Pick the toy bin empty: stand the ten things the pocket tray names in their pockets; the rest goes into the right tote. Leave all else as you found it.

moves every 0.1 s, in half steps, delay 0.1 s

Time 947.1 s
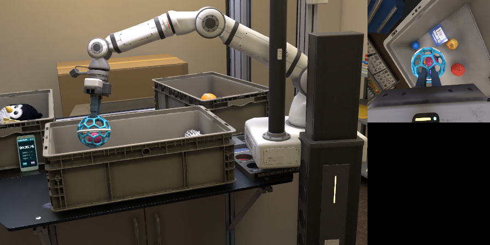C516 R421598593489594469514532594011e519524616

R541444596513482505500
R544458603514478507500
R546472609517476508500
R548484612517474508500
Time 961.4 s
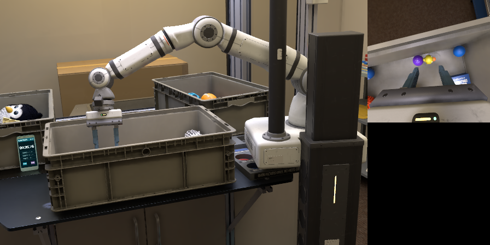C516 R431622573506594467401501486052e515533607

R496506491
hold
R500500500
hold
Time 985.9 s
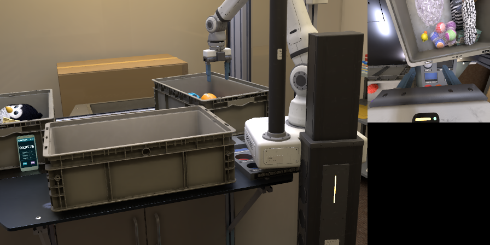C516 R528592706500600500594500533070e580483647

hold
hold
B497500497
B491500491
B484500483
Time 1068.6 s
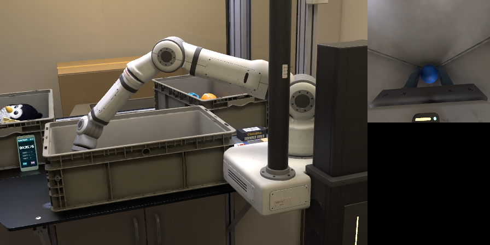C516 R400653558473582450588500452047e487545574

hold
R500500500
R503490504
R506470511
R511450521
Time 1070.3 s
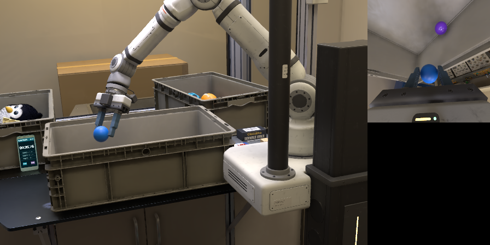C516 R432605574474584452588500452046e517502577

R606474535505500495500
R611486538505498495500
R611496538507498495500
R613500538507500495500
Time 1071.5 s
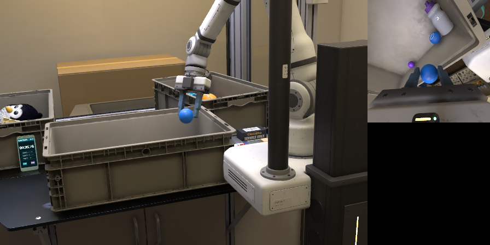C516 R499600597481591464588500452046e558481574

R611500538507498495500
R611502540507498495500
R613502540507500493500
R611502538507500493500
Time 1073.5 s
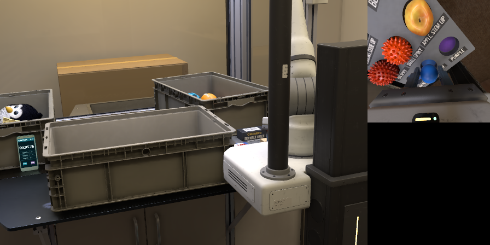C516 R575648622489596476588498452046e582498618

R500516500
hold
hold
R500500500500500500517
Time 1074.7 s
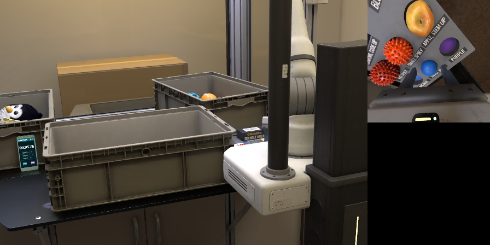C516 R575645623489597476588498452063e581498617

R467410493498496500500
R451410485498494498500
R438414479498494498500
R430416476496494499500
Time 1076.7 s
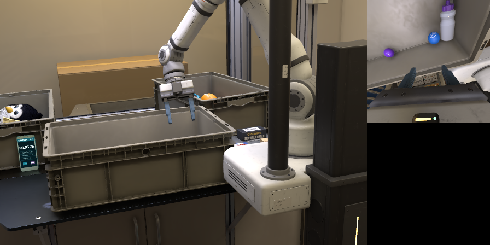C516 R489604593514586450599491513066e540489583

R396528465484482504500
R400536466486482504500
R404544468488486504500
R408552469490488503500
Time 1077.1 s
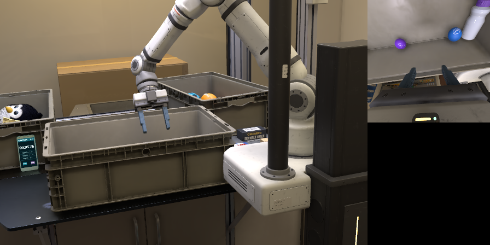C516 R468610586520581445596495527066e523500586

R415558470490490503500
R419564474490490503500
R425568475492492503500
R432570476494496503500
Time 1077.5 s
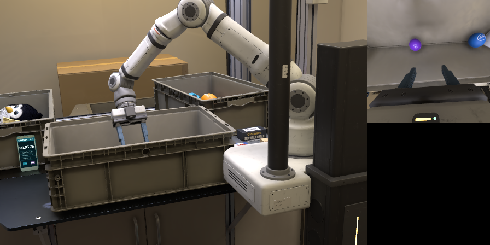C516 R452621580523578441594498534066e507515586

R447560482496498503500
R462546488498498502500
R479526493
hold
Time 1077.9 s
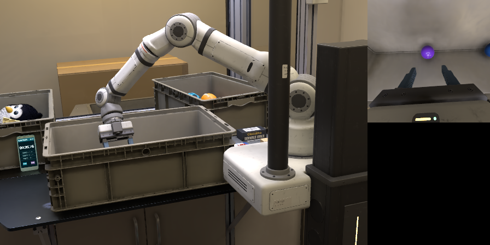C516 R442632576524577440593500536066e498529586

hold
R500500500
hold
hold
R504522497
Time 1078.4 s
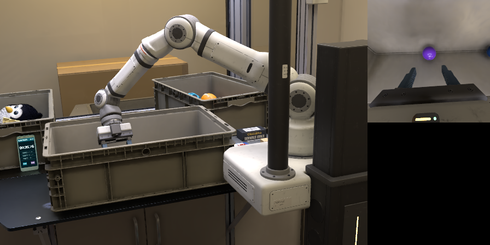C516 R441633576523577440593500536066e497530586

R505546495
R508562489
R510560484
R511554478
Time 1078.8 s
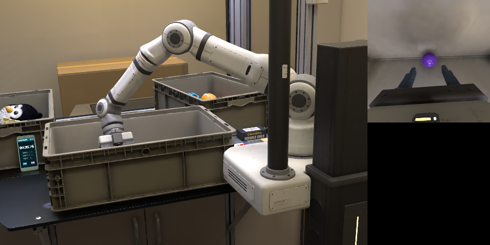C516 R442642575523577440593500536066e495534586

R511548476
R509540476
R509530478
R506518487
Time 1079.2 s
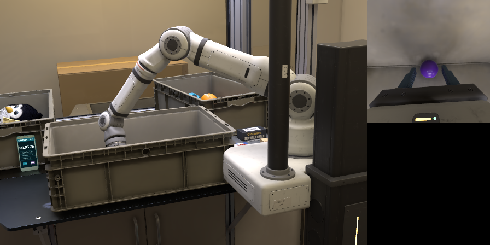C516 R444651570523577440593500536066e492538585

hold
R500500500498500500500
R500498500498500500460
R500498500500500500460
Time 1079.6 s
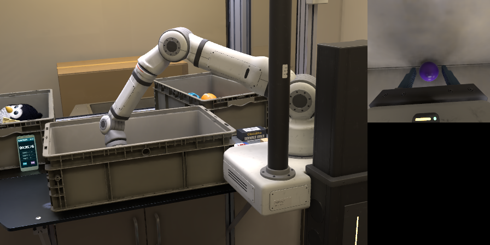C516 R445653569523576440593500536066e492539585

R500498500500500500460
R500500500500500500460
R500500500500500500460
R500500500500500500490
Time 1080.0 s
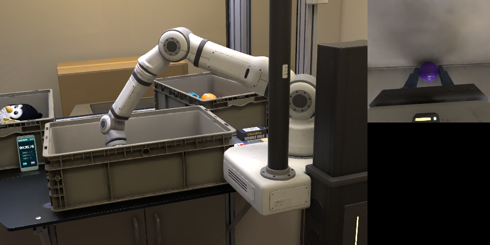C516 R445653569523576440593500536048e492540585

R500500500500500500490
R500500500500500500490
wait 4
R499480506
R498458512
R499438518
R507430519
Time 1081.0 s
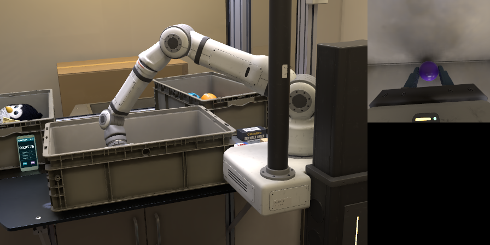C516 R445647570523576440593500536048e493537585

R519420521502500500500
R534414521
R548408521502500502500
R560408521
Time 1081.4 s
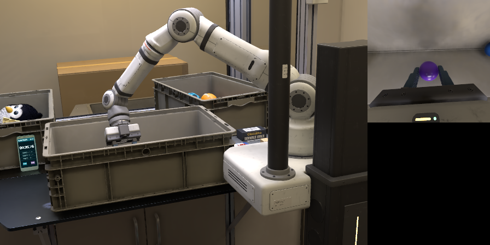C516 R449631575523577440593500536048e500525586

R568408522504498499500
R570412524504498499500
R577420525506500501500
R585430528506500501500
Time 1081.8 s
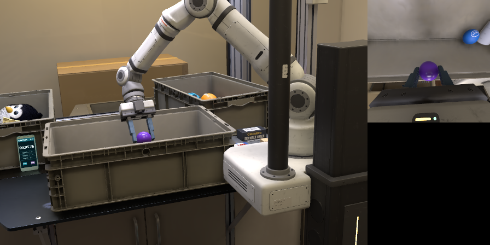C516 R463613580522579443593500536048e513508585

R594444532509498503500
R600458536509498503500
R605474537510500502500
R607486539512500502500
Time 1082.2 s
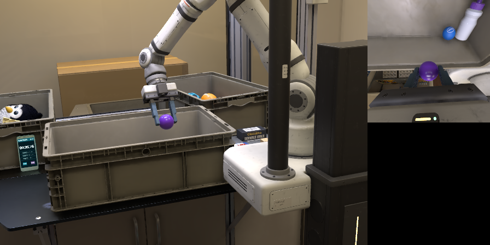C516 R482602586520582447593501536048e530494583

R609496538513500504500
R609500538513498504500
R609502538513498504500
R609502538515500504500
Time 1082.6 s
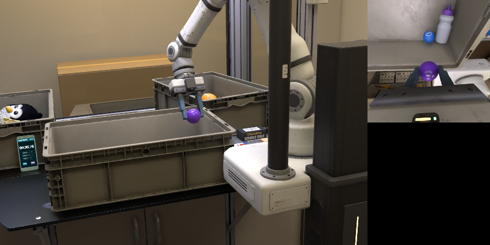C516 R504601594517587454593501536048e546486581

R609502540515500504500
R609500540515498504500
R609502540513498504500
R609502538513500504500
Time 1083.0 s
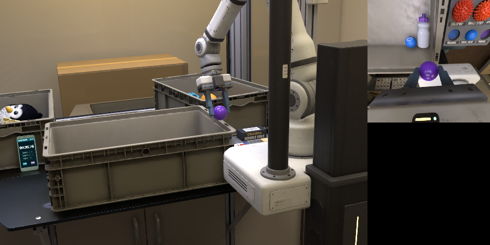C516 R526601603513592463593501536048e560481576

R609502538515500504500
R607500541514500502500
R607504541512498502500
R607510541512498502500
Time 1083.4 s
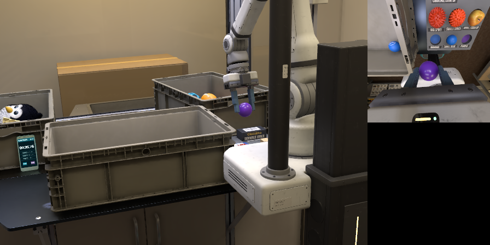C516 R548601611510595471593501536048e571478571

R607522539512500502500
R605534537510500502500
R596548536508500501500
R592558535508500501500
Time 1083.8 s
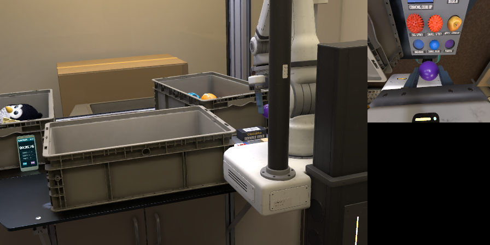C516 R569607618507597478593502536048e576478571

R586566532
R581574528506498501500
R571582526
R558586520504500499500
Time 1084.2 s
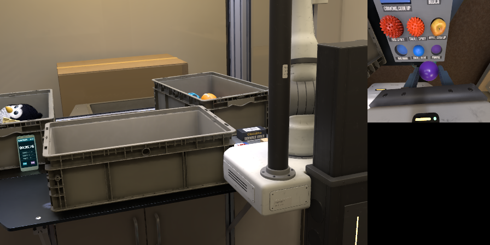C516 R586621624505598482593502537048e581481586

R538590512
R519594505
R506590501
R502580498
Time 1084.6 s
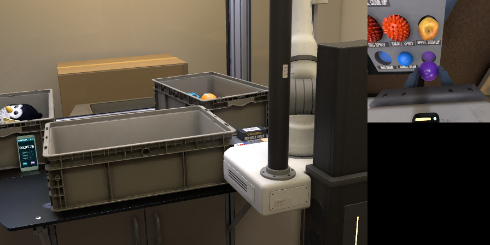C516 R593639626506598482593501536048e586491606

R502562498
R500546498
R500526500
hold
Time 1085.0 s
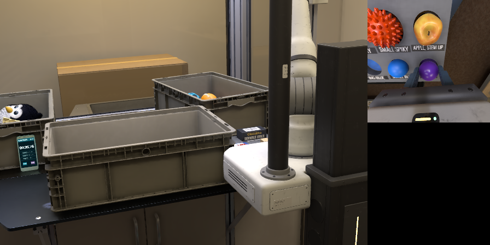C516 R593651626506598483593501536048e588501620

hold
hold
hold
R500500500500500500514
hold
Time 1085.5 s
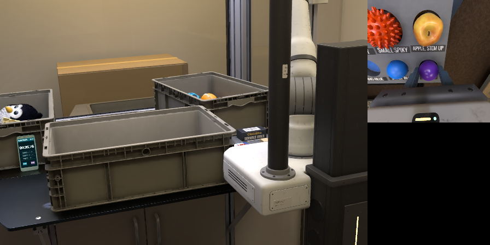C516 R593652626506598483593501536048e589502621

hold
hold
R500494500
R500474502
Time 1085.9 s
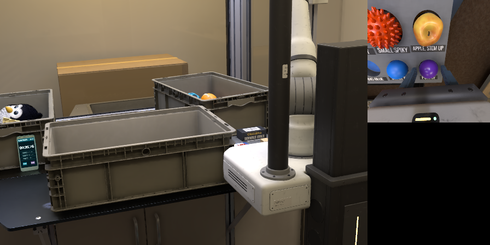C516 R593652626506598483593501536062e589502621

R498450502
R490428501500498500500
R482418499
R465412493500496498500
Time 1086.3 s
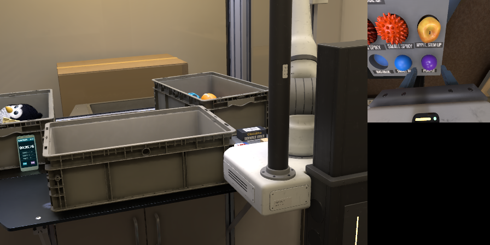C516 R592641626506598483593501537062e587495612

R449412485498496498500
R436412479497494496500
R432416478497492496500
R426422477497490496500
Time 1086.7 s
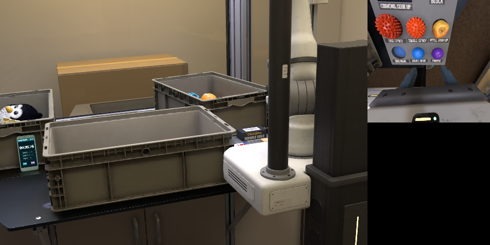C516 R582622623509598483592499540062e580483592

R419428474495488495500
R413440473493484493500
R406452470493482491500
R400468468491480491500
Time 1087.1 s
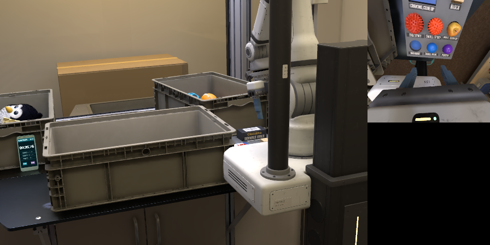C516 R565609618515597481587496549062e575478574

R398478467488476490500
R396490467488474490500
R396496467486474488500
R394500467486474488500
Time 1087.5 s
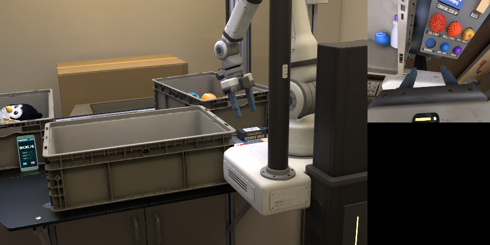C516 R544604610527594479577493564062e568479573

R394502467484474488500
R394508467484474490500
R398516467484476490500
R402532468484478490500
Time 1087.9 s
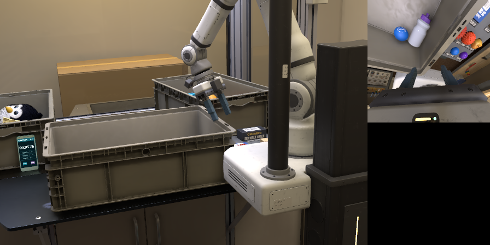C516 R523605603539589475563494577062e552483578

R407546472485482492500
R417562474487484494500
R428574478489488496500
R440584481493490495500
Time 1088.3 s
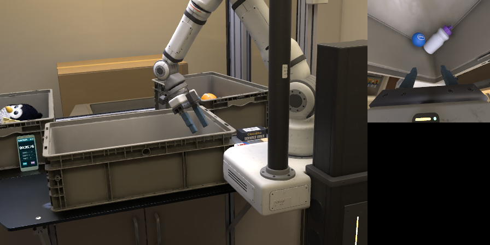C516 R505614597547584473552498585062e533493583

R451586485495494497500
R468574489
R481554495498498500500
R491530497
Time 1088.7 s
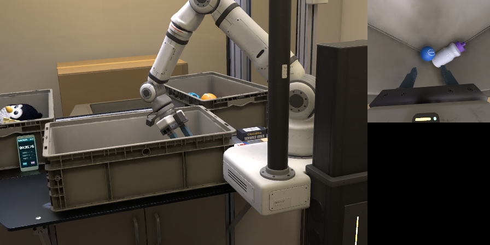C516 R496630594551582472549500587062e517505587

R496512499
hold
R500500500
hold
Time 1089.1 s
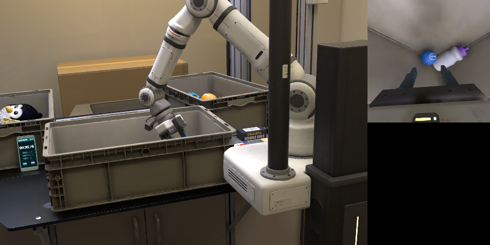C516 R496633594551582472548500588062e514508587

hold
R502520500
R506542499
R510558497
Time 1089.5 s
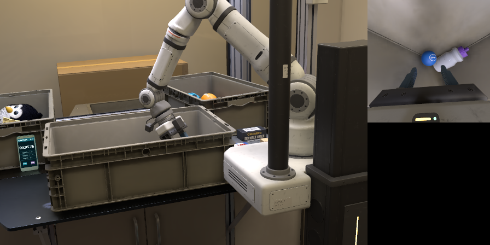C516 R496635594551582472548500588062e514509588

R513560494500502502500
R519554491
R521546491
R519536491
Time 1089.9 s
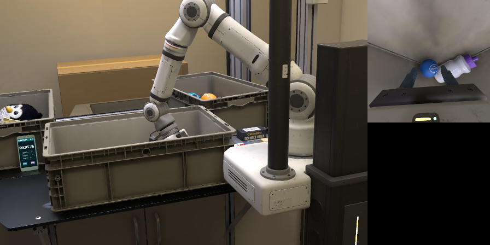C516 R499647593550582472549500587062e509515591

R517530489
R511518492
R504506497
hold
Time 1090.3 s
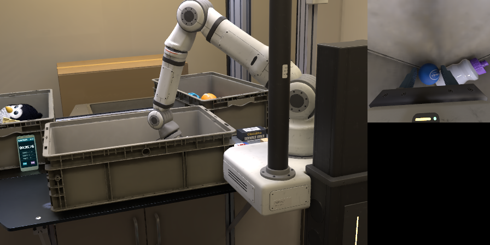C516 R502652591550582472549500587062e507519591

R500498500500500500494
hold
R500500500
hold
R500500500500500500494
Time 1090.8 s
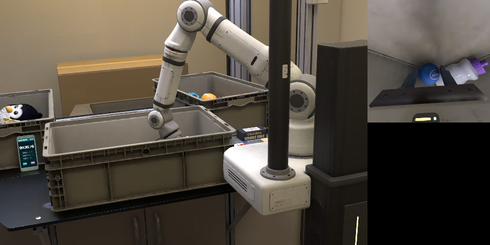C516 R502652591550582472549500587057e507519591

hold
hold
R500500500500500500494
hold
hold
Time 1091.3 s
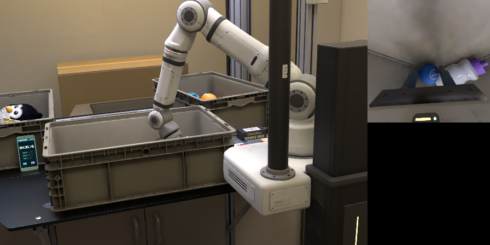C516 R502652591550582472549500587053e507519591

R500498500500500500504
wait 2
R497480505
R494458511
R492440515
R494432515
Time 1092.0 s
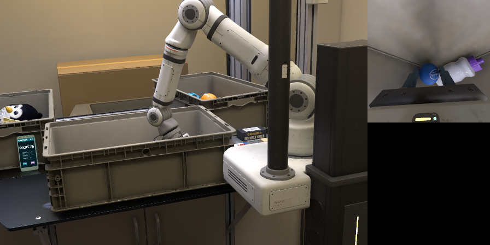C516 R501648592550582472549500587053e509516591

R500422516
R510412515500500502500
R522402515
R530396514502500502500
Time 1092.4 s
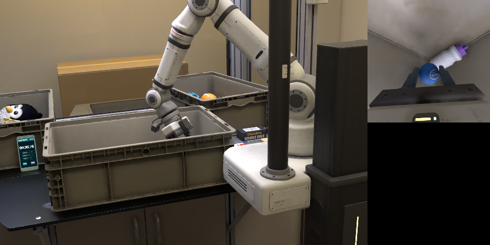C516 R501633596549583472549501587053e518506589

R534396513502500502500
R539398514503500504500
R553408518503500508500
R569424526506500511500
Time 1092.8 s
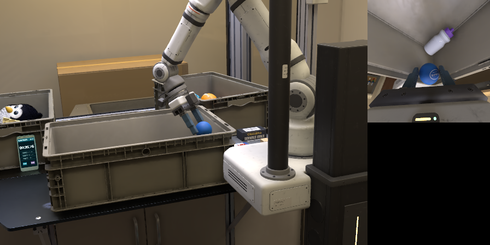C516 R507612599546584473549501587053e534492583

R584450532508500515500
R590472537509500519500
R595496540509500521500
R595516540511500523500
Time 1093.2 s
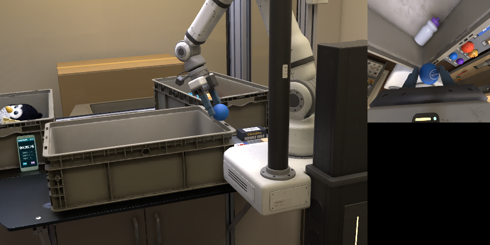C516 R523600605537590477549502587053e554482576

R589542537511500519500
R577564531508500515500
R560584525505500509500
R548594521
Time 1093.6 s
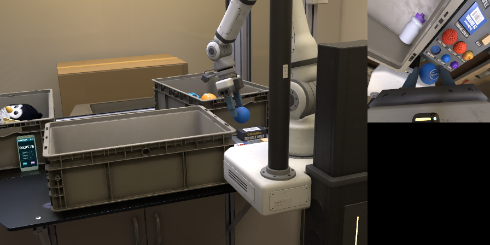C516 R541607613524596483549504587053e564480575

R537600515502500502500
R530600510502500502500
R519596503
R512592498
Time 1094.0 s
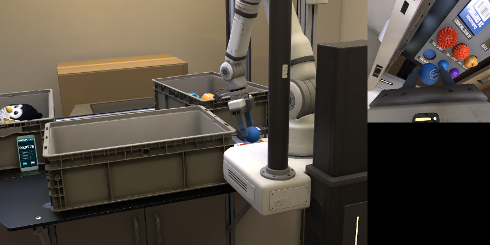C516 R550627616521596484549504587053e558486591

R506584497500500502500
R504576497
R502560500
R500544498
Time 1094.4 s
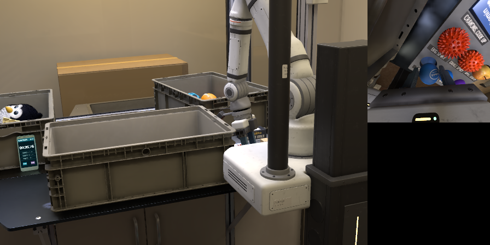C516 R552645616520597484549504587053e550497608

R500524500
hold
hold
hold
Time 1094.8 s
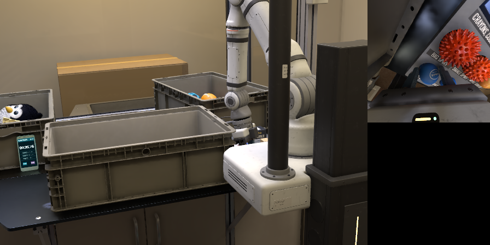C516 R552651616520597484549504587053e547502613

R500498498500500500517
hold
R500500500
hold
